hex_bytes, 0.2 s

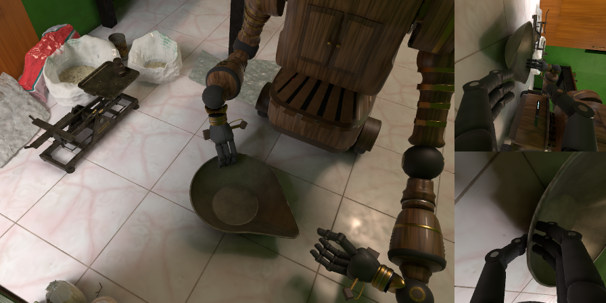R 25 897 690, 17 90 -40, 36 -44 -82, 0, tips 0 -6 143, 23 15 146, 0 9 146, -23 9 145. L 281 811 364, -74 18 65, -14 -98 12, 55, tips 0 37 145, 23 -35 146, 0 -35 146, -23 -35 146. Camera 967, 3 77 63, 100 -4 0

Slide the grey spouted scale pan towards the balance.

800800800800800800FFF80076288880088B85C800860834800826815800800800800800800922800800800800800800800800800800800800
